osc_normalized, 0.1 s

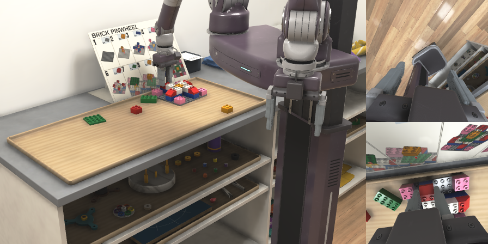R 77 -659 58, 0 -1 -100, -93 -36 0, 30. L 187 336 281, 1 1 -100, 71 -71 0, 94. Base. Camera 837 1161 742, -38 -83 -40, -91 42 -1

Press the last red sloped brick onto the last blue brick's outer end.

[0.000, 0.000, 0.000, 0.000, 0.000, 0.000, 0.99, 0.000, 0.000, 0.000, 0.000, 0.000, 0.000, -1.00, 0.000, 0.000, 0.000]
